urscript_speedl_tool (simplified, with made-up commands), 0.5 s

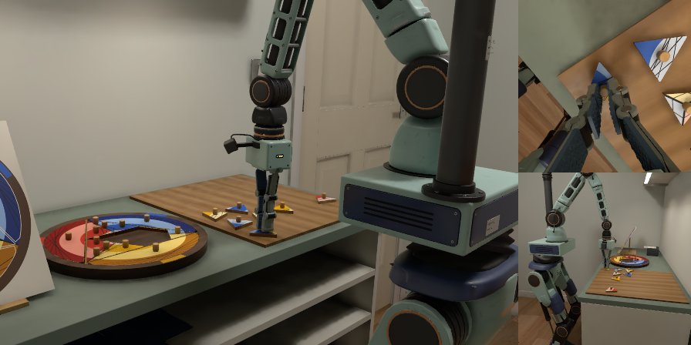R 27 371 1162, 0 100 1, -49 -1 87, 10. Base. Camera 410, 1 22 98, 100 -4 0

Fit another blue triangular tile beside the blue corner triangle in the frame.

speedl(in_tool([0.066, 0.015, -0.082, 0.01, 0.01, 0.58]), a=5)
rq_move(243)
set_base([0.000, 0.000, 0.000])
